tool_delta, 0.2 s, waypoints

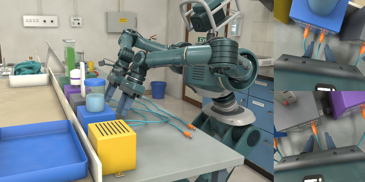R -131 312 1110, -42 90 -12, -30 -1 95, 36. L -54 313 925, -38 90 -19, -44 0 90, 35. Base. Camera 393, 0 24 97, 100 -1 0

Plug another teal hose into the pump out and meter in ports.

R468550459485499532500 L466481457515500468500 B501500500
